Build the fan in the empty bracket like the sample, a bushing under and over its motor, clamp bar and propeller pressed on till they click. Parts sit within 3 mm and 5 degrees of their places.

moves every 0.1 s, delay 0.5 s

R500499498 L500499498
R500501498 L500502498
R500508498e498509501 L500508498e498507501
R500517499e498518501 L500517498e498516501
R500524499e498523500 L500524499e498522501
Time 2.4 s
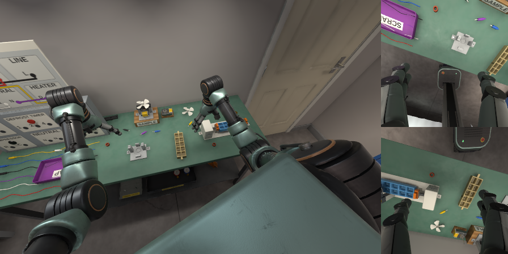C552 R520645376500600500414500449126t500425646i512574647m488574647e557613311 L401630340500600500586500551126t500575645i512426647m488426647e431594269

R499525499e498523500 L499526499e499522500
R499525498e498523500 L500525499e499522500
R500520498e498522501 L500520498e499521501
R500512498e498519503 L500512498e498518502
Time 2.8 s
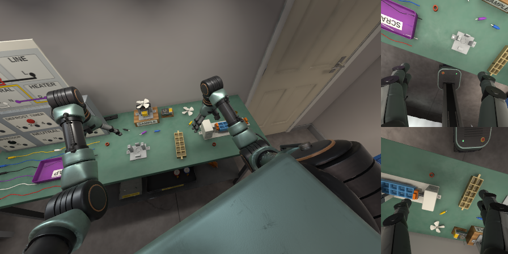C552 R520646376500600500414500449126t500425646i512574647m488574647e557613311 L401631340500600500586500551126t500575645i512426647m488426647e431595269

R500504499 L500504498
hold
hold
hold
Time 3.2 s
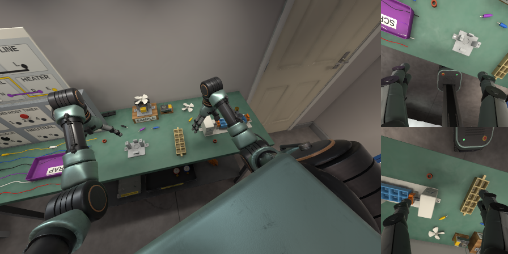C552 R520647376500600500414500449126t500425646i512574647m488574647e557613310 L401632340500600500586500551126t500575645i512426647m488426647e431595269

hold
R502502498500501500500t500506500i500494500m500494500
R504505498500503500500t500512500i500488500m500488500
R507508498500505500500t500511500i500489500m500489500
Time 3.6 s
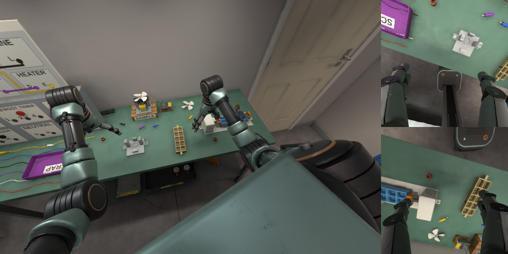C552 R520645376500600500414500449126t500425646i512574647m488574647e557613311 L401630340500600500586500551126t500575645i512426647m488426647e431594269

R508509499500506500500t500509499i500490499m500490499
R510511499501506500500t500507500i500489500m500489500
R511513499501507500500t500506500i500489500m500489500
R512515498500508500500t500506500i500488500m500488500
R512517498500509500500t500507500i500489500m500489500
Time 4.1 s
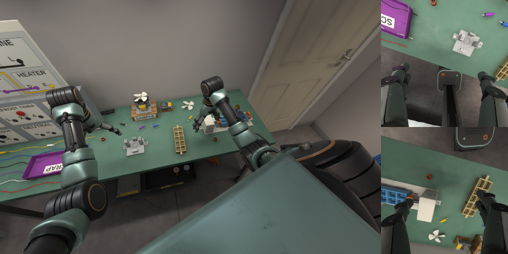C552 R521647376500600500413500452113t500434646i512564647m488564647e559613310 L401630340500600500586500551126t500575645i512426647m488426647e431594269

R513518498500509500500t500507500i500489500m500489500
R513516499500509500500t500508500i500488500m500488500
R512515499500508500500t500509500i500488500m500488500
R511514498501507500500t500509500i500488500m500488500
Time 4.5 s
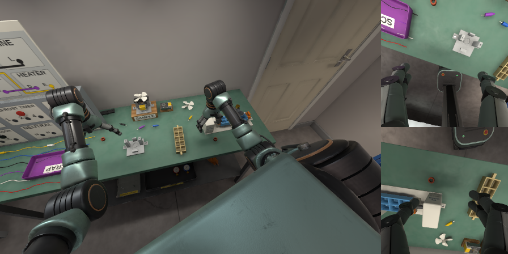C552 R525652376500600500408500460091t500443646i512551647m488551647e563613308 L401630340500600500586500551126t500575645i512426647m488426647e431594269

R510514498501507500500t500509500i500495500m500495500
R509513498500506500500t500511500i500494500m500494500
R508512499500506500500t500512500
R507510499500505500500t500501500i500498500m500498500
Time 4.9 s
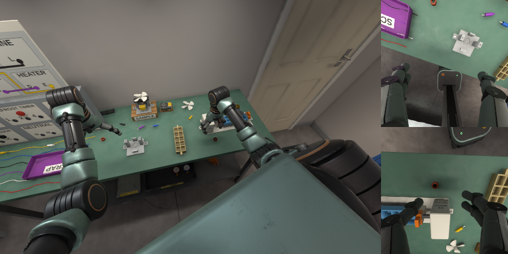C552 R530659376500600499404500472069t500452646i512537647m488537647e568613306 L401630340500600500586500551126t500575645i512426647m488426647e431594269

R506509499500504500500t500510498i500490498m500490498
R505508498500503500500t500505500i500499500m500499500
R504507498501503500500t500510498i500494499m500494499
R503506498t500501500i500503500m500503500
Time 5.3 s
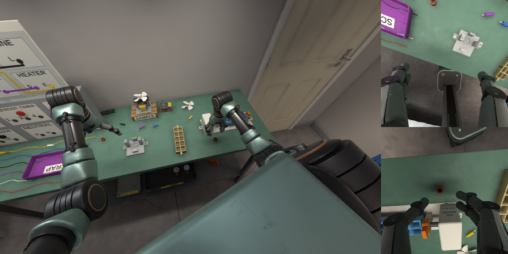C552 R534665376500600500402500480050t500462646i512530647m488530647e570613305 L401630340500600500586500551126t500575645i512426647m488426647e431594269

R502504499i500503500m500503500
R500503499
R499503499
R499503499
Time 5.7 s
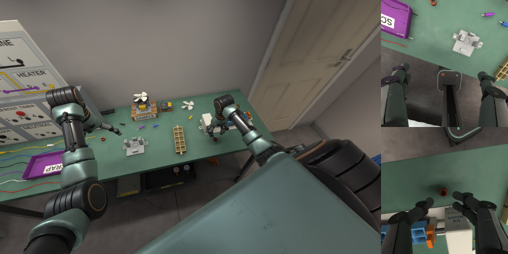C552 R536669376500600499401500486034t500472645i512523646m488523646e571613304 L401630340500600500586500551126t500575645i512426647m488426647e431594269

R500502499500501500500
R500502498
R500501498500500500500
R500501498
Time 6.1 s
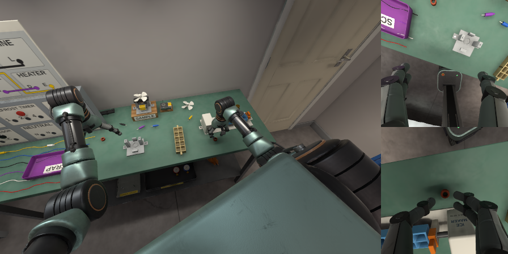C552 R537672376500600500401500488035t500474645i512525646m488525646e571614303 L401630340500600500586500551126t500575645i512426647m488426647e431594269

hold
R499499499
hold
hold
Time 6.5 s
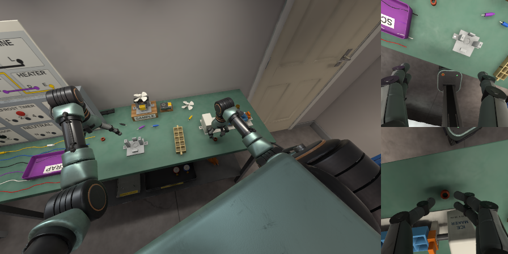C552 R537673376500600500401500489035t500473645i512526646m488526646e571614303 L401630340500600500586500551126t500575645i512426647m488426647e431594269

hold
hold
R500498498
R499497497
hold
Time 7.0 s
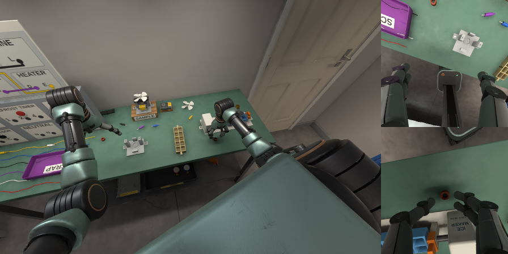C552 R537674376500600500401500488035t500473645i512526646m488526646e571614303 L401630340500600500586500551126t500575645i512426647m488426647e431594269

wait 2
R500508499
R500516500
R499519500
R499517500
R499514499
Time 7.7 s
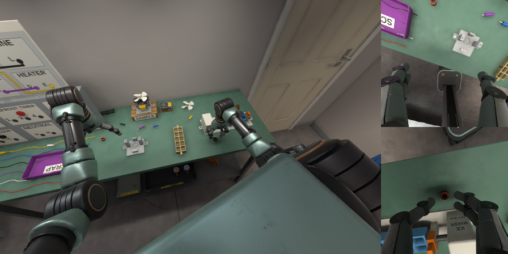C552 R537673375500600500401500488035t500473645i512526646m488526646e571614303 L401630340500600500586500551126t500575645i512426647m488426647e431594269

R500510499
R500504499
hold
Rt500503500i500497500m500497500
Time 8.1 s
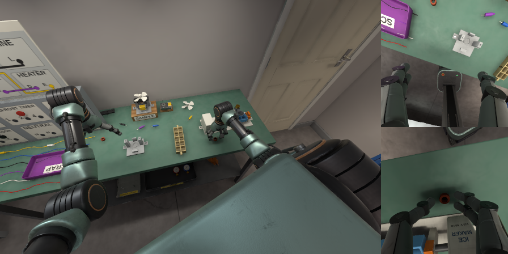C552 R537681376500600500401500488035t500473645i512526646m488526646e568615302 L401630340500600500586500551126t500575645i512426647m488426647e431594269

Rt500504500i500496500m500496500
hold
Rt500504500i500496500m500496500
Rt500504500i500496500m500496500
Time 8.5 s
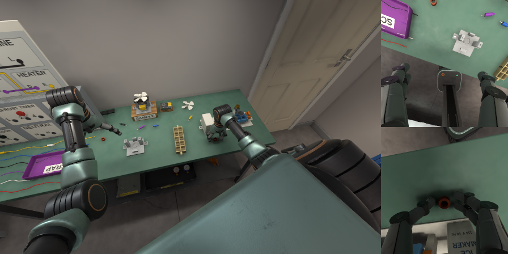C552 R537684376500600500401500488035t500473645i512526646m488526646e567615302 L401630340500600500586500551126t500575645i512426647m488426647e431594269

Rt500504500i500496500m500496500
Rt500502500i500499500m500499500
Rt500507498i500495499m500495499
Rt500511496i500492497m500492497
Rt500511496i500491497m500491497
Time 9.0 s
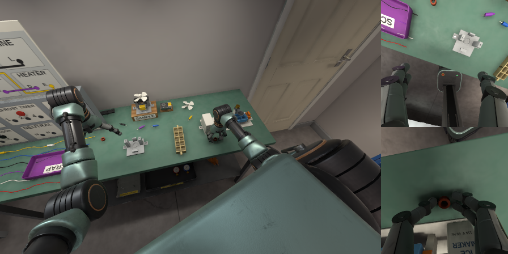C552 R537684376500600500401500488026t500478645i512521646m488521646e567615302 L401630340500600500586500551126t500575645i512426647m488426647e431594269

R500498498t500509497m500490497
R500489498m500489497
R499479498t500507498i500498500
R495471497t500506498i500499500m500490497
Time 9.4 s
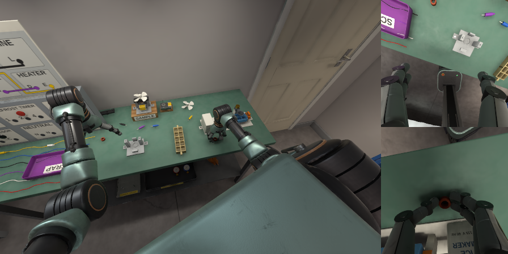C552 R537684376500600500401500488018t500483644i512517646m488518646e567615302 L401630340500600500586500551126t500575645i512426647m488426647e431594269

R491470493t500504499i500500501m500493498
R487472491t500502500i500502501m500495499
R485477490t500501500i500503501m500496499
R485484491t500501500i500503501m500497499
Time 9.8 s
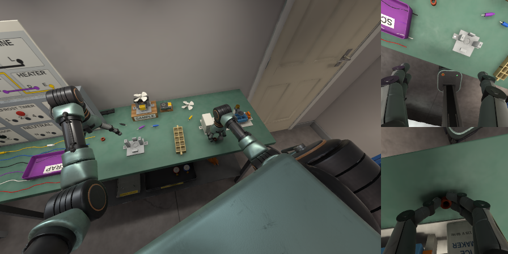C552 R537681376500600500401500488012t500486644i512511644m488518646e568615302 L401630340500600500586500551126t500575645i512426647m488426647e431594269

R487489492t500499500i500503501
R492496494m500498499
R496501496i500502501
R498504497
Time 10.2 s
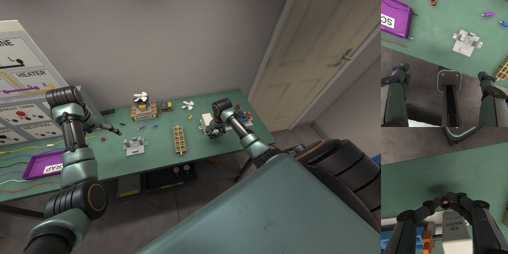C552 R533670374500600500401500488014t500484645i512512645m488518646e569615302 L401630340500600500586500551126t500575645i512426647m488426647e431594269

Rt500502499
R500500499i500500499m500497500
hold
Rt500503499i500499499m500496499
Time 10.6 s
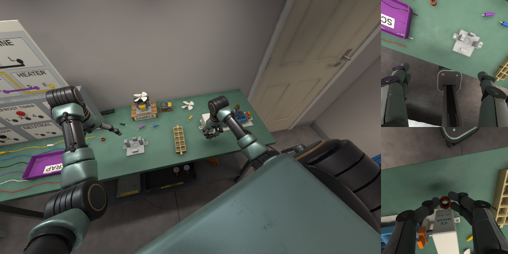C552 R529667371500600500401500488017t500482645i512515646m488518646e567616301 L401630340500600500586500551126t500575645i512426647m488426647e431594269

Rt500504499i500498500m500495498
B501500501
Rt500504499 B505501507
B513503519
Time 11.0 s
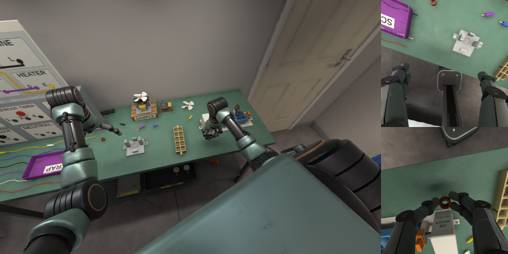C552 R528668371500600500401500488017t500483645i512516646m488518646e566616301 L401630340500600500586500551126t500575645i512426647m488426647e431594269

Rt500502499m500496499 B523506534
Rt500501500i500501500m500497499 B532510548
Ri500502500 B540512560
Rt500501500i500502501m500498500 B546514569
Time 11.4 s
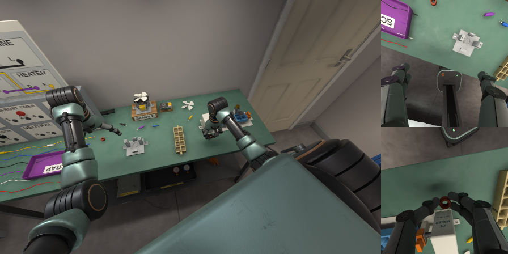C552 R528668371500600500401500488015t500483645i512514645m488517646e565616301 L401630340500600500586500551126t500575645i512426647m488426647e430594269

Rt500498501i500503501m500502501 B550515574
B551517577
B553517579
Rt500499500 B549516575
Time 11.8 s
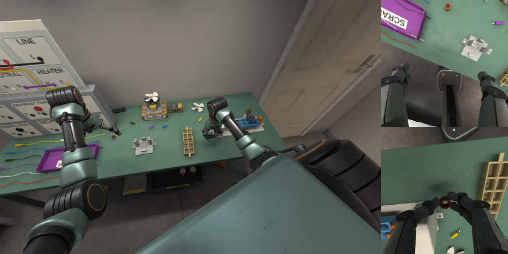C552 R527668371499600500401499488014t500484645i512514645m488516646e560617305 L400630340499600500586501551126t500575645i512426647m488426647e426594270

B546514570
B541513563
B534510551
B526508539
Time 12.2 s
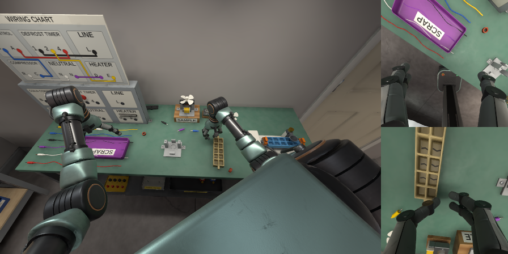C552 R528668371500600500401500488017t500483645i512517646m488517646e561616304 L401630340500600500586500551126t500575645i512426647m488426647e427594269

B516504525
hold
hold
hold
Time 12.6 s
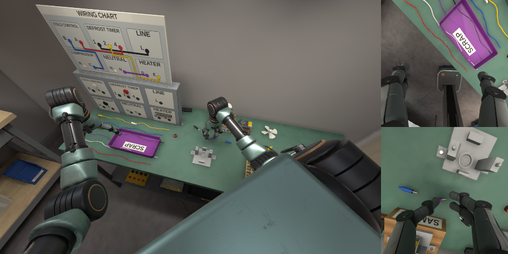C552 R529668370500600500401500488018t500482645i512517646m488517647e565616302 L402631339500600500586500551126t500575645i512426647m488426647e430594268

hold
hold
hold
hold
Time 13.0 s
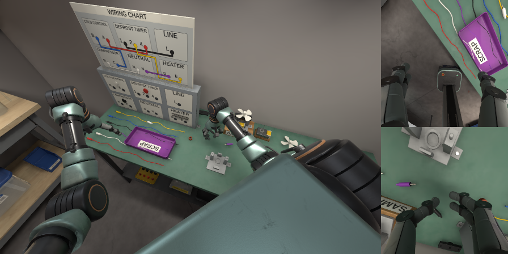C552 R529668370500600500401500488018t500482645i512517646m488517647e568616299 L402631339500600500586500551126t500575645i512426647m488426647e433595268

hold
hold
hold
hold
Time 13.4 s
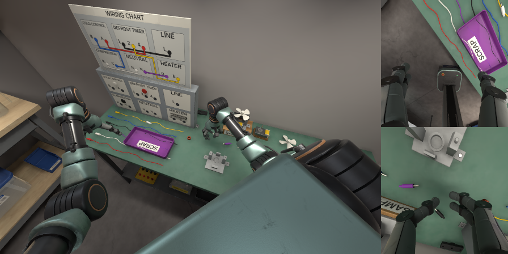C552 R528668371500600500401500488018t500482645i512517646m488517647e565616301 L401630340500600500586500551126t500575645i512426647m488426647e430594270

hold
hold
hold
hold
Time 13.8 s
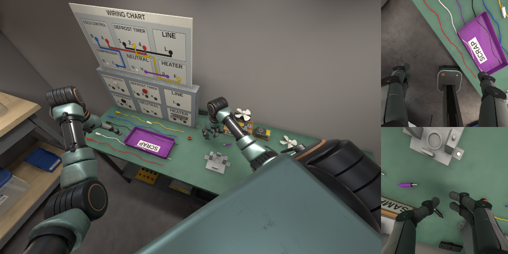C552 R528668371500600500401500488018t500482645i512517646m488517647e566616301 L401630340500600500586500551126t500575645i512426647m488426647e431594269

R498493487t500494500i500506500m500506500
R495488475t500491500i500509500m500509500
R493489463
R491493456
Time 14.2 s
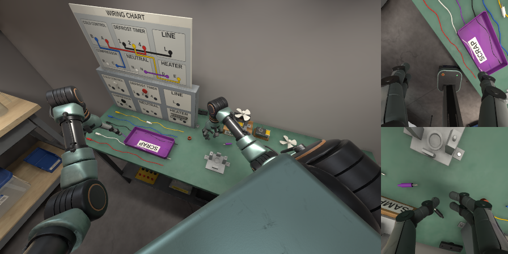C552 R528668371500600500401500488018t500482645i512517646m488517647e566616301 L401631340500600500586500551126t500575645i512426647m488426647e431594269

R490497452
R490499452
R490500454
R491500456
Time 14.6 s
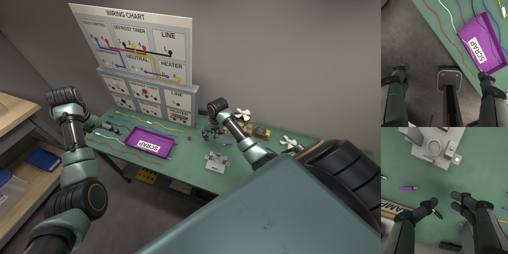C552 R527666365500600500401500488031t500475646i512523646m488523647e569618295 L401630340500600500586500551126t500575645i512426647m488426647e431594269

R492500459
R493500463
R494500469
R494500474
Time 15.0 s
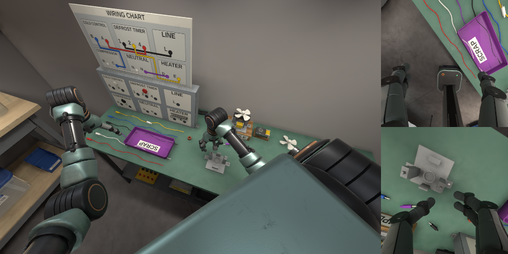C552 R524665348500600500401500488036t500473645i512526646m488526647e569621284 L401630340500600500586500551126t500575645i512426647m488426647e431594270

R496499481
R497499487
R499499492
hold
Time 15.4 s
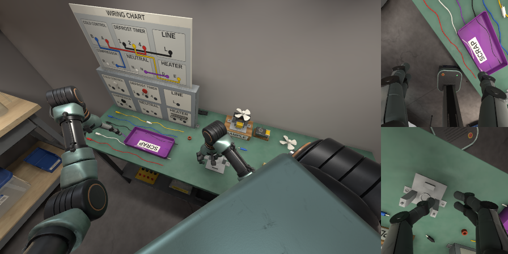C552 R520665330500600500401500488036t500473645i512526646m488526647e564625265 L401630340500600500586500551126t500575645i512426647m488426647e431594270

hold
hold
hold
hold
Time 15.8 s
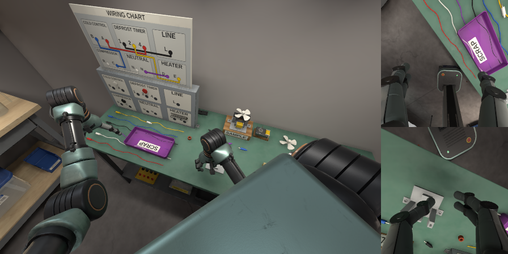C552 R518665323500600500401500488036t500473645i512526646m488526647e561625258 L401630340500600500586500551126t500575645i512426647m488426647e431594270

R500500499
hold
R500500500
hold
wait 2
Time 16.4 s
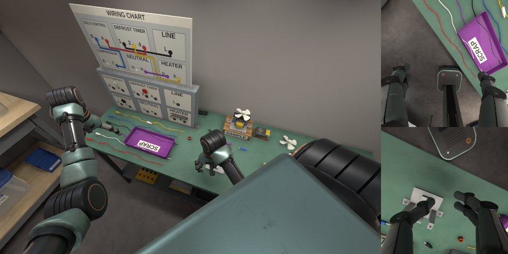C552 R518665323500600500401500488036t500473645i512526646m488526647e561625258 L401630340500600500586500551126t500575645i512426647m488426647e431594270

B495499501
B486498502
B474496504
B463494506
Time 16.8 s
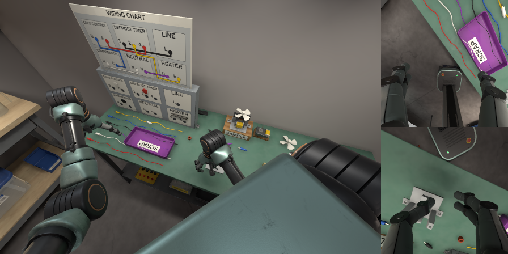C552 R518665323500600500401500488036t500473645i512526646m488526647e560625258 L401630340500600500586500551126t500575645i512426647m488426647e431594270

B453492508
B445490509
B439489510
B435489511
B431489512
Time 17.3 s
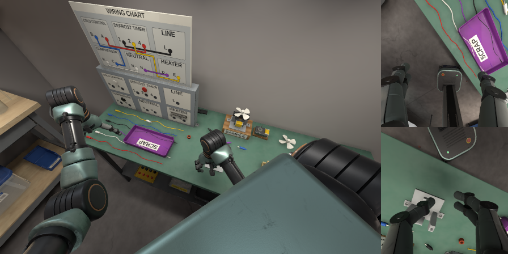C552 R519665322500600500401500488036t500473645i512526646m488526647e564625254 L402631339500600499586500551126t500575645i512426647m488426647e434594266

B429488512
B431488511
B434488511
B436489510
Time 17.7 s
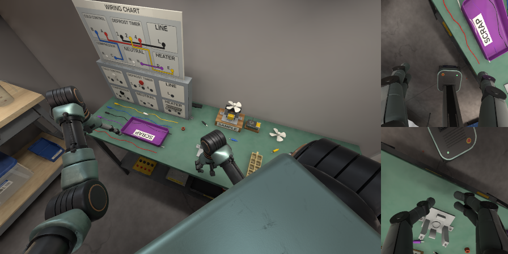C552 R518665323500600500401500488036t500473645i512526646m488526647e563625256 L402630340500600500586500551126t500575645i512426647m488426647e433594267

B442490510
R499500500 B449491508
B457493507
B466495506
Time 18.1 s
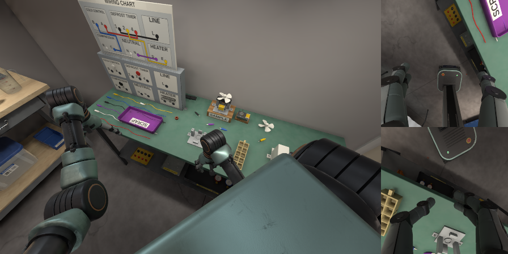C552 R518665323500600500401500488036t500473645i512526646m488526647e562625256 L401630340500600500586500551126t500575645i512426647m488426647e433594267

B478496504
B488497502
hold
hold
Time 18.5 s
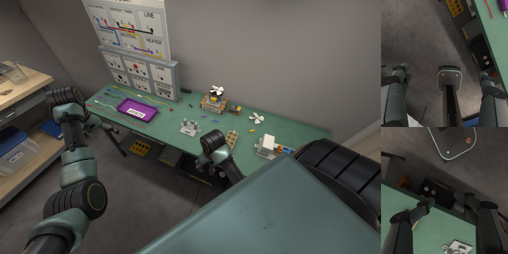C552 R518665324500600500401500488036t500473645i512526646m488526647e561625257 L401630341500600500586500551126t500575645i512426647m488426647e431594269

hold
hold
hold
hold
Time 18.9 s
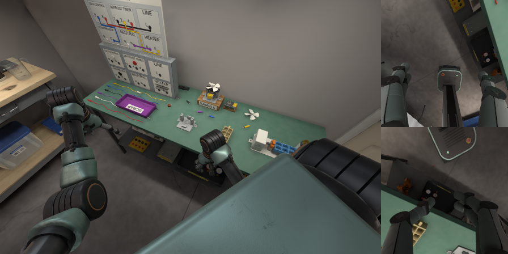C552 R518665324500600500401500488036t500473645i512526646m488526647e559625259 L401630341500600500586500551126t500575645i512426647m488426647e430594271

hold
hold
hold
hold
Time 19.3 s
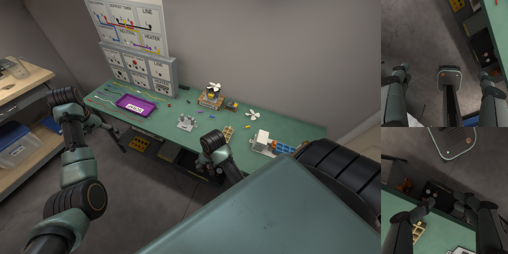C552 R518665323500600500401500488036t500473645i512526646m488526647e561625257 L401631340500600500586500551126t500575645i512426647m488426647e432594269

hold
R501501498 L501500498
R501504498e499505501 L501504498e499504501
R500508499e499510501 L501508499e499508501
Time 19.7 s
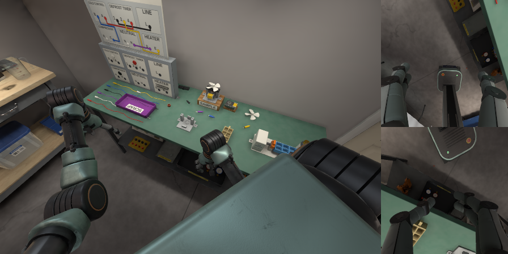C552 R518665323500600500401500488036t500473645i512526646m488526647e560625258 L401630340500600500586500551126t500575645i512426647m488426647e431594270

R500511500e499514502 L500512499e499512501
R500514500e499516502 L500514499e499514501
R500517499e499519501 L500517498e499518501
R500520498e499521500 L500520498e499520500
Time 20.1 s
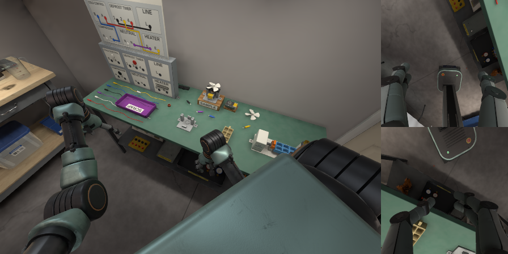C552 R518666323500600500401500488036t500473645i512526646m488526647e561625258 L401631340500600500586500551126t500575645i512426647m488426647e431594270

R500524498e499522500 L500523499e499521500
R500527499e499522500 L500526499e499522500
R500525499e499522500 L500525499e499522500
R500521499e499522501 L500522498e499521500
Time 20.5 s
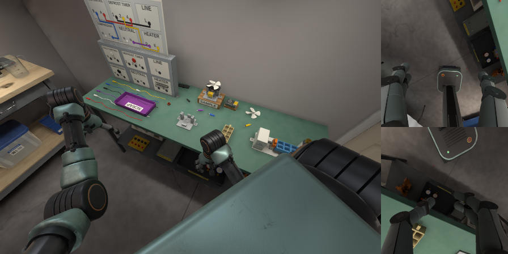C552 R518666323500600500401500488036t500473645i512526646m488526647e561626258 L401631340500600500586500551126t500575645i512426647m488426647e431595270

R500521499e499522501 L500521498e499521500
R500519499e499522502 L500519498e499520501
R501519499e500522501 L501519499e499520501
R501520499e500522501 L501520499e499520501
